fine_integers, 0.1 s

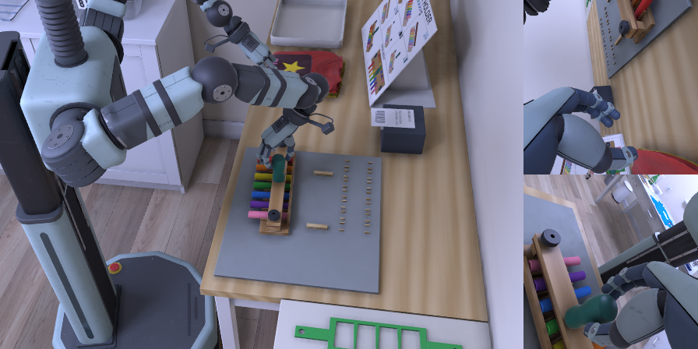R 472 -30 905, 1 0 -100, -96 -29 0, 38, tips 12 14 105, 20 65 105, 5 65 105, -8 33 55. L 480 310 932, 45 27 -85, -50 86 0, 36, tips 13 -15 104, 20 -64 105, 5 -64 105, -8 -34 56. Base. Camera 379 -1062 1908, 4 70 -71, 100 -9 -4
47234,-3038,90451,-25212,18729,-95,3824,1211,1378,10451,1999,6469,10546,542,6456,10527,-839,3346,5537,48016,31021,93177,-6768,25112,1944,3624,1292,-1505,10446,2006,-6369,10525,538,-6410,10490,-845,-3406,5558,0,0,0

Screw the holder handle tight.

47257,-2891,90475,-24770,19405,32,2716,1266,2032,10451,1998,5815,10546,542,5800,10526,-840,3354,5476,48023,31009,93190,-6766,25110,1951,3609,1289,-1476,10447,2053,-6377,10522,523,-6422,10486,-845,-3418,5535,2,5,1
